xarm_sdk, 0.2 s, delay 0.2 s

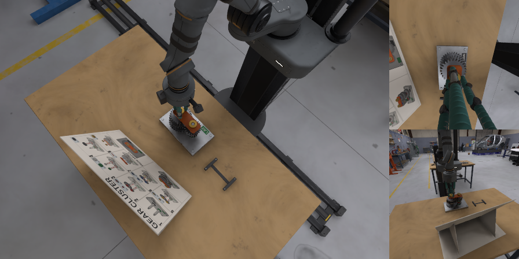R 500 -36 144, 0 0 -100, -71 -70 0, 31. Base. Camera 721 246 953, -24 -22 -94, -74 67 3
arm.set_servo_cartesian([500.3, -36.5, 143.9, 179.7, 0.1, -45.5])
arm.set_gripper_position(203)
base.move(0.0, 0.0, 0.0)

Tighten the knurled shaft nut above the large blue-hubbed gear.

arm.set_servo_cartesian([500.3, -35.4, 143.9, 179.9, 0.0, -96.7])
arm.set_gripper_position(154)
base.move(0.0, -0.1, 0.0)
